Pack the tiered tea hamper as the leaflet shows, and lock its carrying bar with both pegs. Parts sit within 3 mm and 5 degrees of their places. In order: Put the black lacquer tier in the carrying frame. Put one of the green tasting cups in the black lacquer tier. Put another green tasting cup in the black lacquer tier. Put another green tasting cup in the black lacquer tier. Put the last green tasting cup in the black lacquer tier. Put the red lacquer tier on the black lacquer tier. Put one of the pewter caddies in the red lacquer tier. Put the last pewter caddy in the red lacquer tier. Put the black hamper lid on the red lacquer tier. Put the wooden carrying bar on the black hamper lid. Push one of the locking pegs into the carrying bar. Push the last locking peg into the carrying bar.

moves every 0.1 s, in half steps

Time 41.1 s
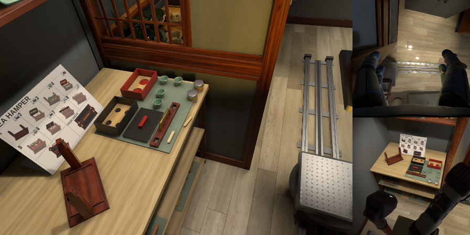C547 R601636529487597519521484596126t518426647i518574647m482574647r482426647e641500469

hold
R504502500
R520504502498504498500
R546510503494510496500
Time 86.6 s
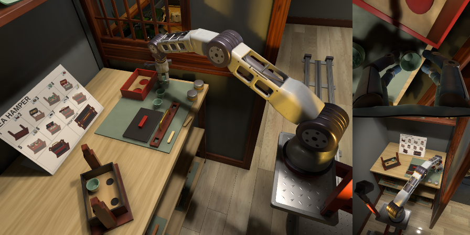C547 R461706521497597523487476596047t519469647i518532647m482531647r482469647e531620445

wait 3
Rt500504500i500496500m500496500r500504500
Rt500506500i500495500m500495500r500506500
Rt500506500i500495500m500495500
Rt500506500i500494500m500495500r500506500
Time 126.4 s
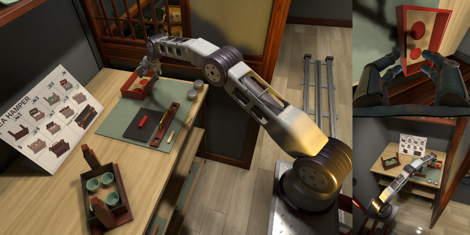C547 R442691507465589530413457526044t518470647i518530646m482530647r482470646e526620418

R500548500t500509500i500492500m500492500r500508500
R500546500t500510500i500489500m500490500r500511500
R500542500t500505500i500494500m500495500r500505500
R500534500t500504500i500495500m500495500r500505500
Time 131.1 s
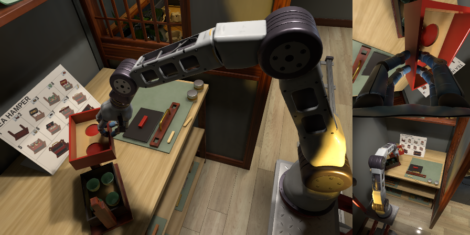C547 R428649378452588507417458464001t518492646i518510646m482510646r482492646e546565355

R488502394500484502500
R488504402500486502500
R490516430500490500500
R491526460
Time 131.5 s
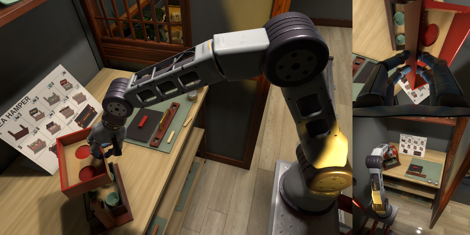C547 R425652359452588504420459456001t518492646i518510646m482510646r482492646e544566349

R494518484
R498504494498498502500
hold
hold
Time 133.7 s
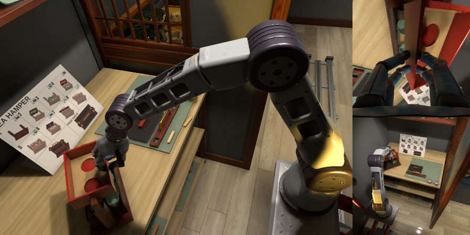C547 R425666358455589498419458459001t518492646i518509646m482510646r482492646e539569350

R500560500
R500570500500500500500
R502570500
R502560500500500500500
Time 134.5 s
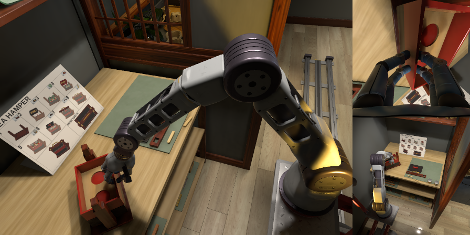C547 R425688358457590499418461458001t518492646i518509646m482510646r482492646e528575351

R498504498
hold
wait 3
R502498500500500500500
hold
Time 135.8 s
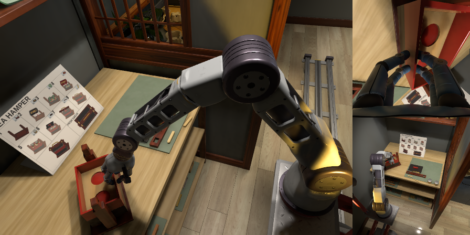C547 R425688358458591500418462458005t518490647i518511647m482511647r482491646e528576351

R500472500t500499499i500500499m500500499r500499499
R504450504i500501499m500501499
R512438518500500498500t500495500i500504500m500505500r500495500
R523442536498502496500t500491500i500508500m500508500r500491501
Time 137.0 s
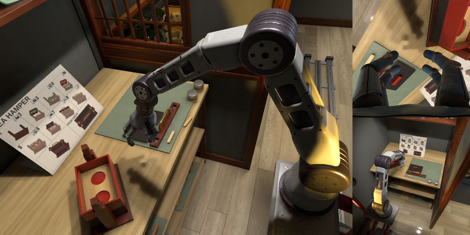C547 R448679396471596497412472462052t518466646i518534646m482534646r482466646e541570366

R554514593500502490500
R554514593500502488500
R554514591498502488500
R552512591498504488500
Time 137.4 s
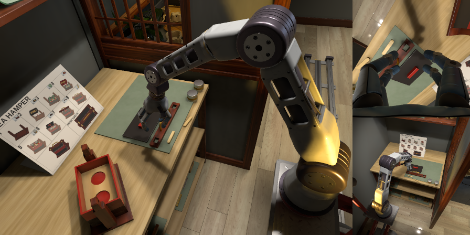C547 R459682416478598495410478463053t518466646i518534646m482534646r482465646e542572375

R552512591498504490500
R552514591498502490500
R554512591500502490500
R554514591500502488500
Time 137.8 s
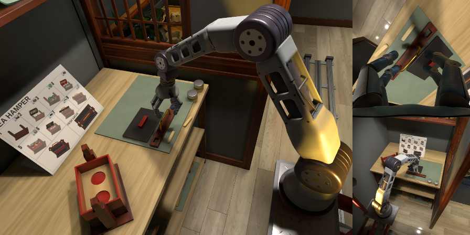C547 R471684436486599494407484466053t518466646i518534646m482534646r482465646e543575386

R552512593498502488500
R552514593498502490500
R554514591498504490500
R554514591498502490500
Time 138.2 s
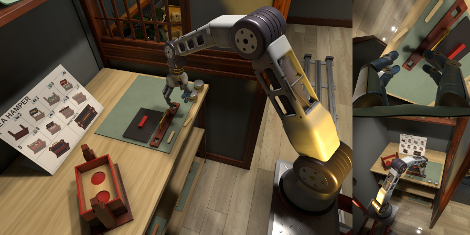C547 R483687456493599492406491468053t518466646i518534646m482534646r482465646e544582398

R552514591498502490500
R552514591500502488500
R552516589500502490500
R548520581500502490500
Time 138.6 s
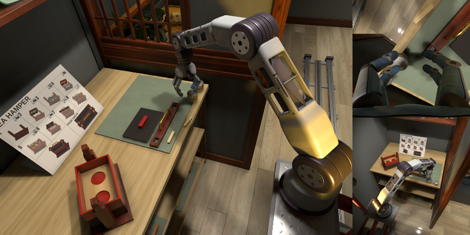C547 R495690475501600490405498469053t518466646i518534646m482534646r482465646e545591410

R533528555
R515534528500500496500
R506522510
hold
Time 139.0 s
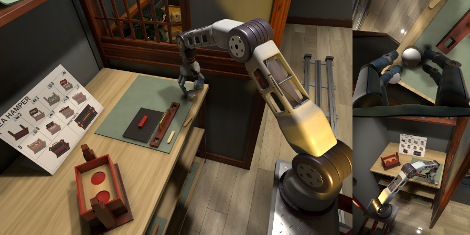C547 R500696483504599490405501469053t518466646i518534646m482534646r482465646e545597416

R500500500
hold
hold
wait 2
R500520500
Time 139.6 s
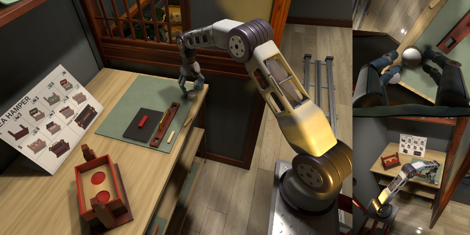C547 R499698484504599490405501469053t518466646i518534646m482534646r482465646e544598417

R498538500500502500500
R498542500
R500534500
R500522500
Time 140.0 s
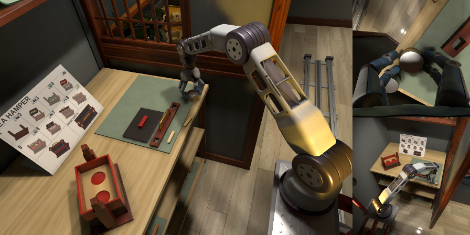C547 R499705483504599490405501470053t518466646i518534646m482534646r482465646e543600418

hold
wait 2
Rt500501500i500498500m500499500r500501500
Rt500505500i500495500m500495500r500505500
hold
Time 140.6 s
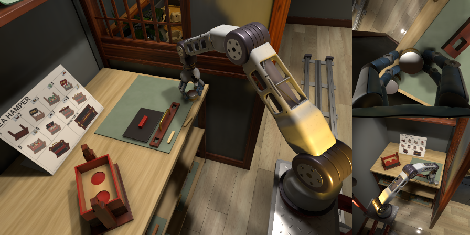C547 R499705483504599490405501470047t518468646i518532646m482532646r482468646e543601418

Rt500505500i500495500m500495500r500505500
Rt500505500i500495500m500495500r500505500
Rt500505500i500495500m500495500r500505500
Rt500499500i500499500m500499500r500499500
Rt500503499i500495499m500495499r500504499
Rt500507498i500490497m500490497r500510497
Rt500510497i500486496m500486496r500514496
hold
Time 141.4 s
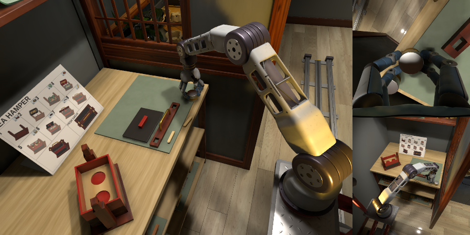C547 R499705483504599490405501470037t519473646i518526646m482527646r482472646e543601418

Rm500488497r500513497
R500496500t500508498
R498472500
R494448492
R479440464
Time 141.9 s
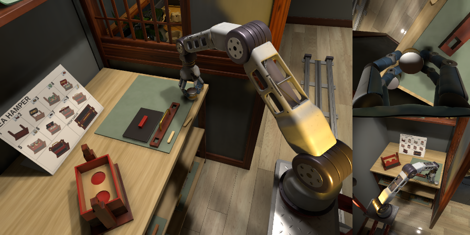C547 R499700483504599490405501470037t519473646i518526646m482527646r482473646e544598417

R461446437498498500500
R450456421
R446468415500498500500
R446472413
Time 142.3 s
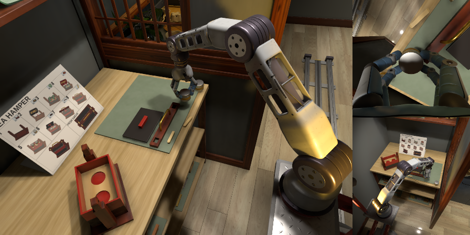C547 R489690467504599490405501469037t519473646i518526646m482527646r482473646e541589406

R446472411
R446474413500498500500
R444474411
R444476411498498500500
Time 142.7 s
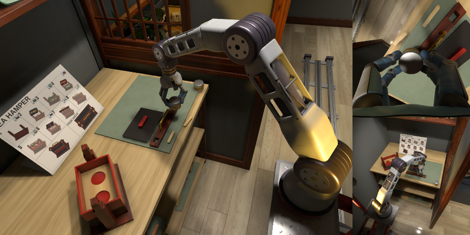C547 R477684448504599491405501468037t519473646i518526646m482527646r482473646e538583394

R446478411
R446480413500498500500
R444480411
R444480411
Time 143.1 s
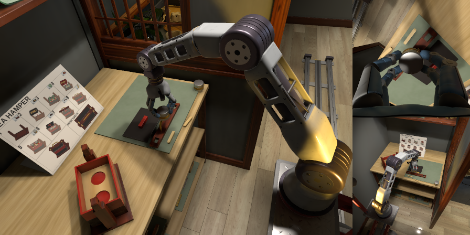C547 R465680428505599491406501467037t519473646i518526646m482527646r482473646e534580384

R444482411498498502500
R444484411
R444484411
R444484411500498500500
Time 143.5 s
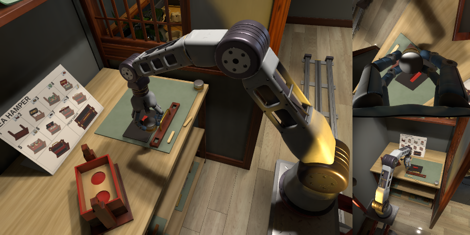C547 R453676409504599490406501466037t519473646i518526646m482527646r482473646e530580375

R444486409
R444488409
R442488411498498500500
R444488411
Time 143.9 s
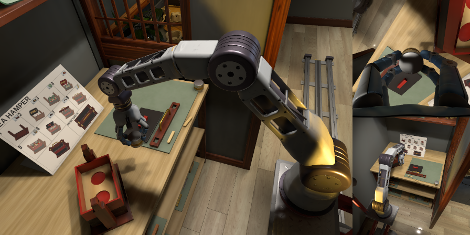C547 R441673389505599491406501465037t519473646i518527646m482527646r482473646e523582367

R444488411500498500500
R444488411
R444490409
R444490409498498502500
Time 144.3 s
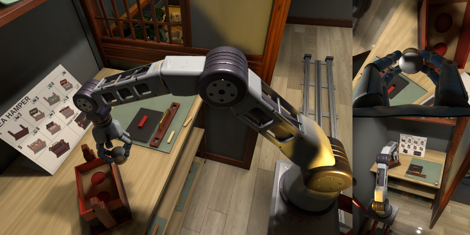C547 R428671369505599491407502464037t519473646i518526646m482527646r482473646e516587358

R442490409
R444490411500498500500
R448498415500498500500
R463520433
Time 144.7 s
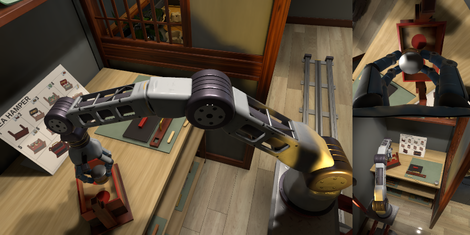C547 R416670350505599491407501462037t519473646i518527646m482527646r482473646e507596350

R479544454
R493552474
R500546488
R502528496
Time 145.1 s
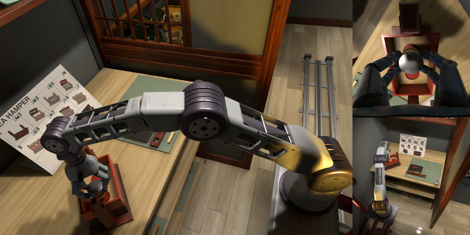C547 R414679343505599491407501462037t519473646i518526646m482527646r482473646e504600347

hold
hold
hold
hold
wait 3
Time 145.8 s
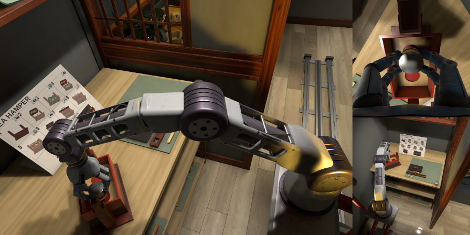C547 R414681343505599491407501462037t519473646i518526646m482527646r482473646e504600347

R500512498
R500526494
R500528494
R500520498
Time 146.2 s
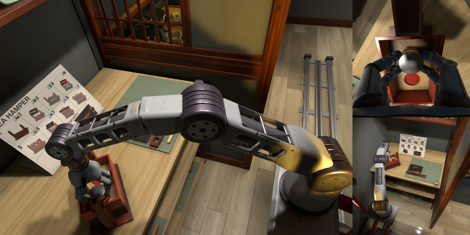C547 R414685342505599491407501462037t519473646i518526646m482527646r482473646e503601346

R500516500
R500514500
R500508500
hold
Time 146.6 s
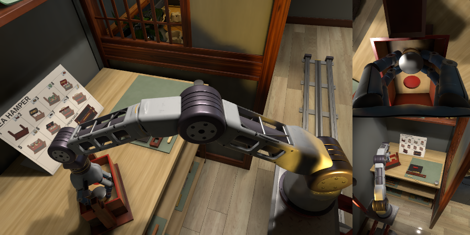C547 R414688342505599491407501462037t519473646i518526646m482527646r482473646e503602346

hold
R500500500
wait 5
R500500502
hold
hold
hold
Rt500504499i501494499m501494499r501506499
Rt500500499i500499500m500499500r500501500
Rt500499500i500501500m500501500r500499500
hold
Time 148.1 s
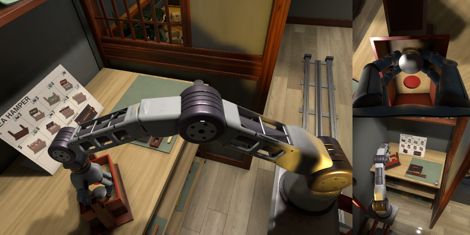C547 R414688342505599491407501462041t519471646i518528646m482529646r482471646e503602346

Rt500499500i500501500m500501500r500499500
Rt500499500i500501500m500501500r500499500
Rt500495500i500505500m500505500r500495500
Ri500506500m500506500r500495500
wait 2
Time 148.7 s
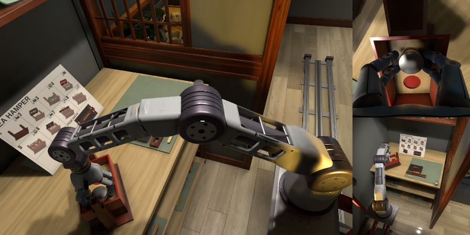C547 R414688342505599491407501462051t519467646i518534646m482534646r482466646e503602346

R500486502t500499500
R500458502
R504436516
R511430538502500500500
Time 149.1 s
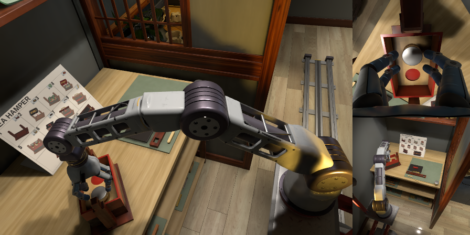C547 R415678345504599491407501462052t519466646i518534646m482535646r482466646e505599347

R525450563504500500500
R542482581504500502500
R554504591506500502500
R558510593506502502500
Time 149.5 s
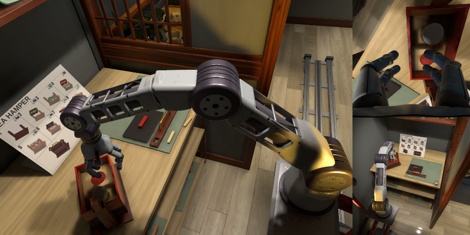C547 R424675363503600495407501463052t519466646i518534646m482535646r482466646e512590354

R558510593506502502500
R558512593506502502500
R556510591506502500500
R556510593506502500500
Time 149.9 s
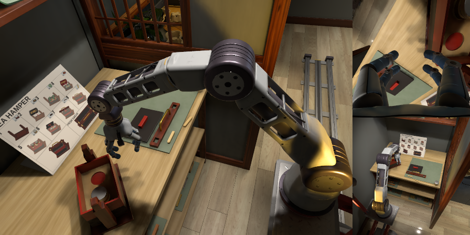C547 R436677383502600498407501464052t519466646i518534646m482535646r482466646e521583361

R556510593506502502500
R558510593506502502500
R558512591506500502500
R556512591506500502500
